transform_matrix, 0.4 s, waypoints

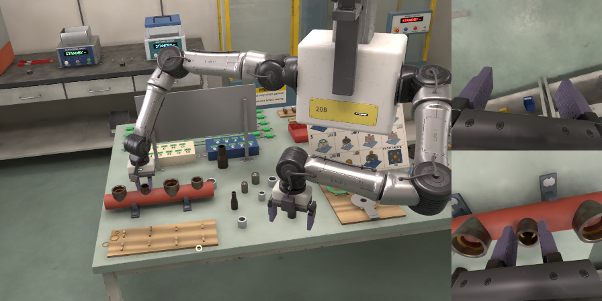R 246 -688 110, 0 0 -100, 52 -85 0, 34. L 445 -54 271, 0 0 -100, 0 100 0, 94. Base. Camera 1378 212 1045, -78 -38 -50, -41 91 -6
right matrix: 0.851 0.524 0.000 0.246 0.524 -0.851 0.002 -0.688 0.001 -0.001 -1.000 0.110; gripper: 0.034
left matrix: -1.000 0.000 0.000 0.445 0.000 1.000 0.000 -0.054 0.000 0.000 -1.000 0.271; gripper: 0.094
base: 0.000 0.000 0.000

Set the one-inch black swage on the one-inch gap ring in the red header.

right matrix: 0.852 0.524 0.001 0.267 0.524 -0.852 0.003 -0.585 0.002 -0.002 -1.000 0.209
